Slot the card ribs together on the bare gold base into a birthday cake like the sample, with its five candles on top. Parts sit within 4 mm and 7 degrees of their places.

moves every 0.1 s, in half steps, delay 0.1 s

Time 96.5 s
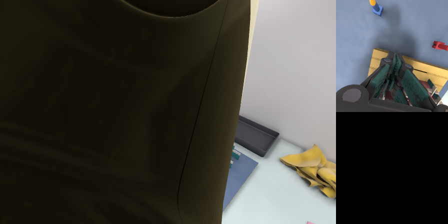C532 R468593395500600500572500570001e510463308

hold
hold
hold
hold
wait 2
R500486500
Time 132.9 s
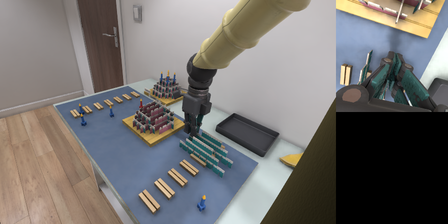C532 R527591367500600500571500570001e548458277

R500480500
R500452500
R498420500e503476460
R498410502
R500426500
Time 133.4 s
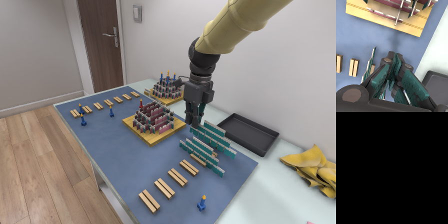C532 R526578367500600500571500570001e549454271

R500454502
R500482502
hold
R500500498
R500500498
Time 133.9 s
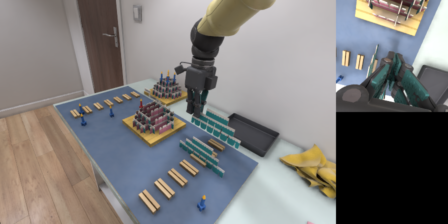C532 R526570367500600500572500570001e548451266

hold
hold
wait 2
R488488508
R473474518
R453462536
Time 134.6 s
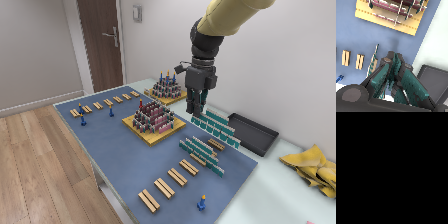C532 R526569367500600500572500570001e547451266

R435460551e461492536
R424472556e456498549
R419488559e450502558
R416498561e447508562
R418500563
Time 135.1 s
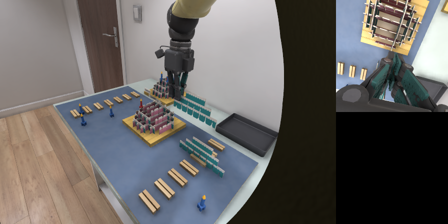C532 R508562380500600499571500570001e536449278

R416500563
R416498563
R419500559
R426504553
R448512539
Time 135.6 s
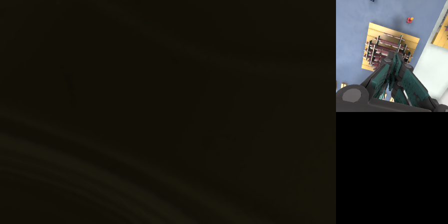C532 R485562397500600499571500570001e519453295

R468518525e484518527
R485512511
hold
R500500500
hold
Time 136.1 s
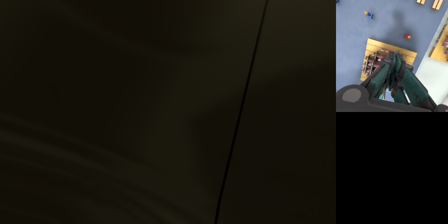C532 R476564404500600500571500570001e513457301

R500500500
hold
R503498497
hold
hold
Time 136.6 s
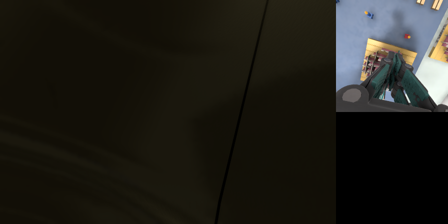C532 R477564403500600500571500570001e513456301

R500498500
R500498500500502500500
hold
R500502500
R498506502
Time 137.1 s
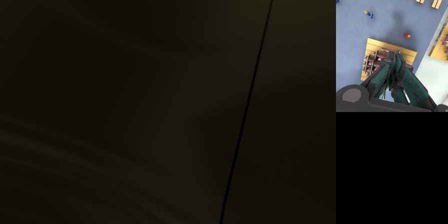C532 R477564403500600500572500569001e513456301

R498516502
R500528500
R500534500
R500536500
R498536500
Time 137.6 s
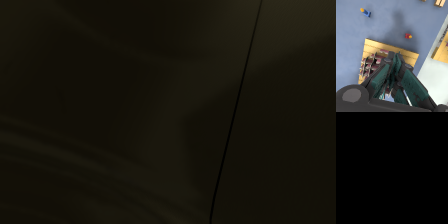C532 R477571404500600500572500569001e513458303

R498536500
R498536500
R500536498
R500536498
R500536500
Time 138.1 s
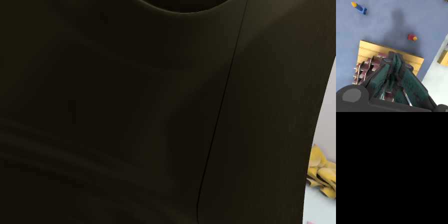C532 R477582404500600500572500569001e512463307

R500528500
R500516500e507510506
R500508500
hold
hold
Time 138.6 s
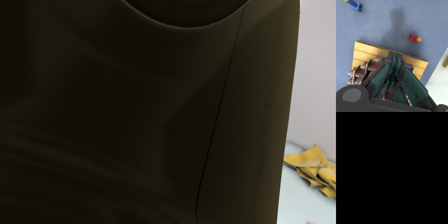C532 R477587404500600500572500569001e513465309

hold
hold
R500500500500500500514
R500500500500500500503
hold
hold
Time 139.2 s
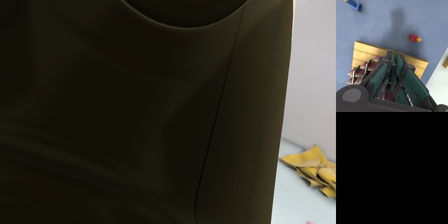C532 R477587404500600500572500569008e513465309

hold
hold
R498486500
R498468500
R500444500
R502428498
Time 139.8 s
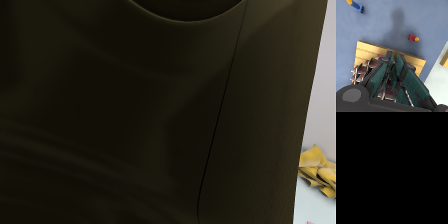C532 R477582404500600500572500569008e513464308

R509434490
R517454477500500500514
R536474457
R553490438e549476448
R562498426
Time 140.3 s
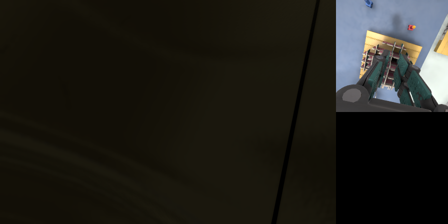C532 R485569395500600501572500569022e520454295

R567500423
R567498421
R568500419
R568508419
R567520423e555494441
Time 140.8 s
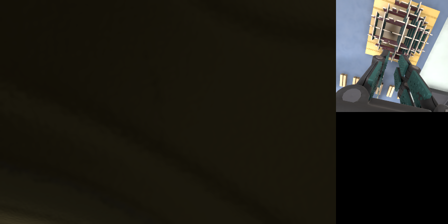C532 R502570375500600501572500569022e532448280

R562540428498498500500
R556554435
R542548452
R526534469
R509516486
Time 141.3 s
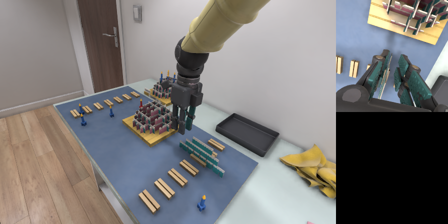C532 R517581358500600501571500570022e544449268

hold
R500500500
R500500500
hold
R498498502
R495498503
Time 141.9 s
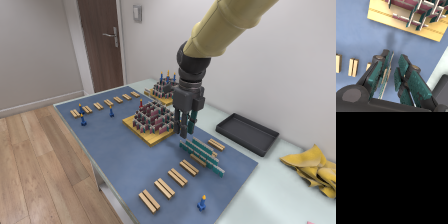C532 R518582357500600500572500570022e545449268

hold
R498500502
hold
hold
R500510500
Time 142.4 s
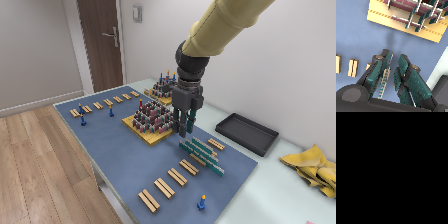C532 R517582358500600500572500570022e544449268

R500524500
R498534502
R498534502
R500526500
R500518498
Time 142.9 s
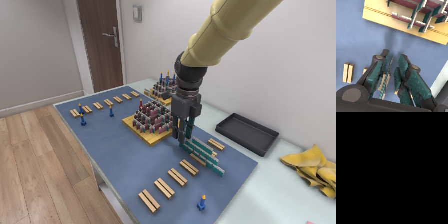C532 R517590358500600500572500570022e544451273

hold
Re504504499
R500498500500500500478
R500500500
hold
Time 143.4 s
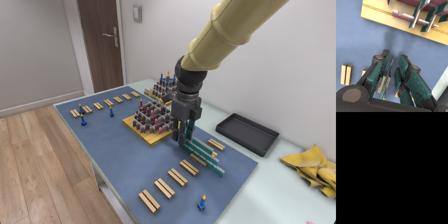C532 R517591358500600500572500570017e544453274

hold
hold
hold
R498496500
R498486500
R498470500
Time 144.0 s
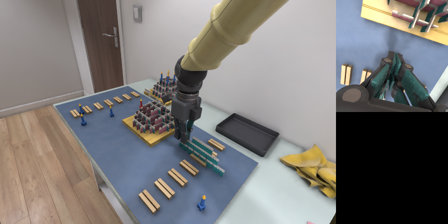C532 R517590358500600500571500570001e544452273

R500450500
R500438500
R500446500
R498464500
R500482502
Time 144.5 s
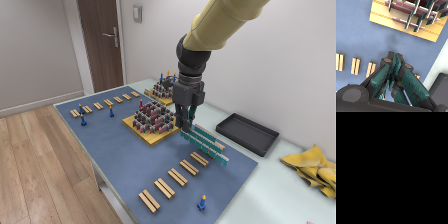C532 R517578358500600500572500570001e544448266

hold
hold
R500500498
hold
R498500500e504504501
R498500502e504504501
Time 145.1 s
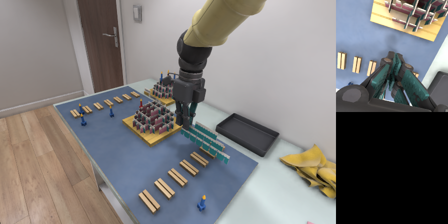C532 R517576358500600500572500570001e544447265

hold
R493492505
R482478514
R469462530
R452444547
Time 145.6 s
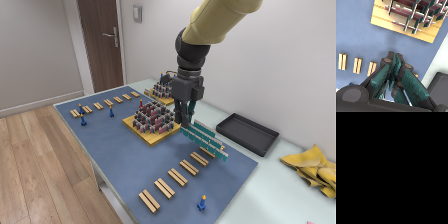C532 R515574359500600500572500570001e543447265

R440442556
R432450563e456496541
R427468569e453504555
R424488571e448510564
R422498572e446514568
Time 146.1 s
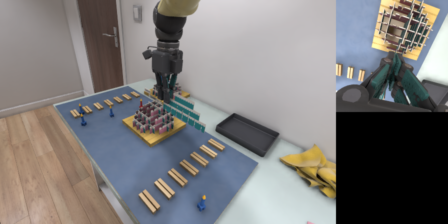C532 R499561375500600500572500570001e531445275

R422500572e444518567
R424500571e445520563
R427502567e447524560
R440508554e456522549
R459518536e469520536
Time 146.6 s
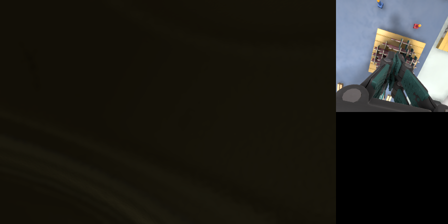C532 R478561394500600499572501570001e516451294

R479518520e485514521
Re496506509
hold
hold
hold
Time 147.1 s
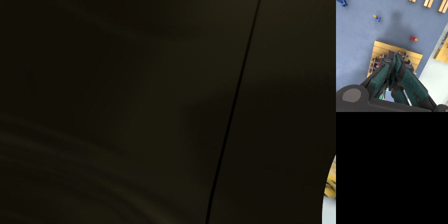C532 R472564399500600500572500570001e511454299

hold
hold
R502500498
hold
R502500498
hold
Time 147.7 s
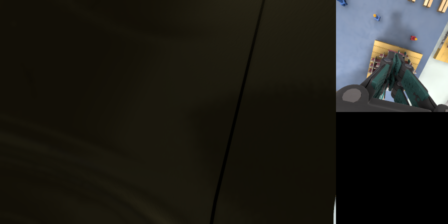C532 R472564399500600500572500570001e511454299

hold
R500506500500502500500
R500512500
R498522500
R498532500
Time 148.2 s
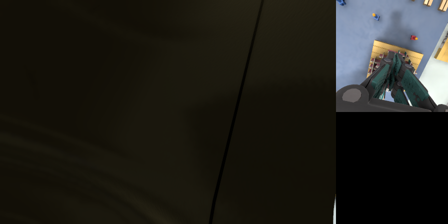C532 R473566399500600500572500569001e512454299

R500536500
R500536500
R500536500
R500536500
R498534500
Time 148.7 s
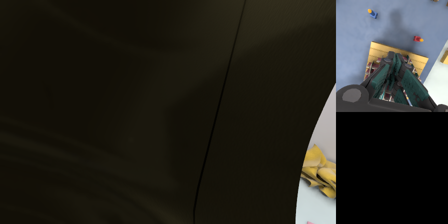C532 R473577399500600500572500569001e511458304

R498536498e503516513
R500536498e503518515
R500534500e499514514
R500524500e498510510
R500514500e499506506
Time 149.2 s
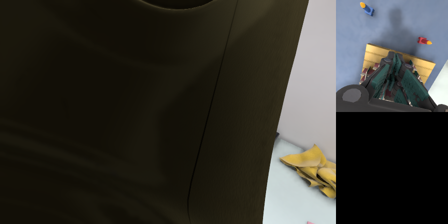C532 R472586399500600500572500569001e511461307

Re500502502
hold
hold
hold
R498500500500500500514
R498500500500500500503
